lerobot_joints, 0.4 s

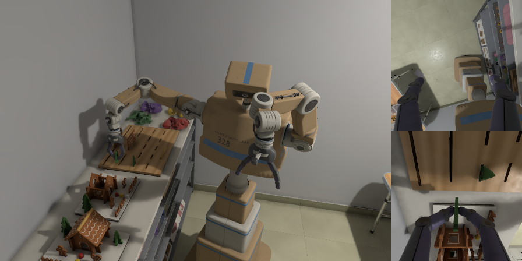R joints 11 104 -26 90 -70 17 -19, 257 -622 106, 9 6 -99, -30 95 3, 2, tips 0 -10 145, 0 8 145. L joints 154 -2 -144 72 -71 75 -127, 399 186 401, 0 0 -100, 0 -100 0, 126, tips 0 75 146, 0 -74 147. Torso joints 539. Base. Camera 1249 364 1094, -76 -39 -51, -47 88 3
{"right_j1.pos": 11.2, "right_j2.pos": 103.7, "right_j3.pos": -25.6, "right_j4.pos": 89.7, "right_j5.pos": -70.0, "right_j6.pos": 16.8, "right_j7.pos": -18.8, "right_grip.pos": 1, "right_thumb_x.pos": 0.0, "right_thumb_y.pos": -10.0, "right_thumb_z.pos": 144.9, "right_index_x.pos": 0.0, "right_index_y.pos": 8.2, "right_index_z.pos": 145.5, "left_j1.pos": 154.4, "left_j2.pos": -1.6, "left_j3.pos": -144.2, "left_j4.pos": 72.0, "left_j5.pos": -71.2, "left_j6.pos": 75.4, "left_j7.pos": -127.3, "left_grip.pos": 100, "left_thumb_x.pos": 0.0, "left_thumb_y.pos": 74.6, "left_thumb_z.pos": 146.0, "left_index_x.pos": 0.0, "left_index_y.pos": -74.1, "left_index_z.pos": 146.5, "t1.pos": 539.3, "forward.pos": 0.0, "left.pos": 0.0, "turn_left.pos": 0.0}

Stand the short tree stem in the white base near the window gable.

{"right_j1.pos": -29.7, "right_j2.pos": 108.1, "right_j3.pos": 5.0, "right_j4.pos": 82.5, "right_j5.pos": -58.5, "right_j6.pos": 21.7, "right_j7.pos": -12.7, "right_grip.pos": 0, "right_thumb_x.pos": 0.0, "right_thumb_y.pos": -0.6, "right_thumb_z.pos": 140.8, "right_index_x.pos": 0.0, "right_index_y.pos": -5.5, "right_index_z.pos": 139.3, "left_j1.pos": 154.4, "left_j2.pos": -1.6, "left_j3.pos": -144.2, "left_j4.pos": 72.0, "left_j5.pos": -71.4, "left_j6.pos": 75.4, "left_j7.pos": -127.4, "left_grip.pos": 100, "left_thumb_x.pos": 0.0, "left_thumb_y.pos": 74.6, "left_thumb_z.pos": 146.0, "left_index_x.pos": 0.0, "left_index_y.pos": -74.1, "left_index_z.pos": 146.5, "t1.pos": 539.6, "forward.pos": -0.1, "left.pos": -0.1, "turn_left.pos": 0.0}
